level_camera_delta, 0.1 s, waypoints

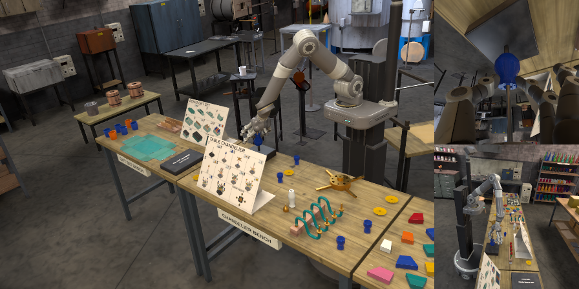R 119 940 1890, -15 85 50, -98 -5 -21, 23, tips 0 -23 175, 30 95 176, 0 24 177, -30 94 177. Base. Camera 1958, -6 46 89, 99 14 0

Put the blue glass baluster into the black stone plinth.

R500534500502499499486t500523490i500500500m500465484r500500500 B500500500
